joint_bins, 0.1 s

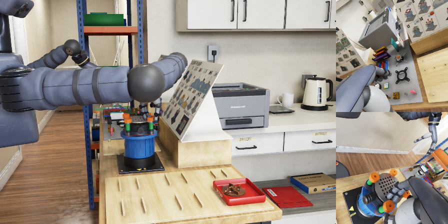R joints 95 46 -88 92 127 -74 -60, 500 -134 193, -1 4 -100, -23 97 4, 30, tips 15 24 124, 24 70 126, 6 69 126, -10 40 66, -21 39 59. L joints 66 71 -41 126 70 -91 47, 472 305 240, 0 0 -100, -100 0 0, 96, tips 15 12 123, 21 -106 124, 4 -106 125, -13 -107 122, -28 -104 102. Torso joints 634. Base. Camera -62 -1149 446, 52 83 -20, 85 -53 -1

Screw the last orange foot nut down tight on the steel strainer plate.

129 113 126 111 132 100 91 79 128 128 128 128 128 128 128 128 128 128 128 128 128 128 128 127 129 128 129 127 129 128 255 128 128 128 128 128 128 128 128 128 128 128 128 128 128 128 130 128 128 128
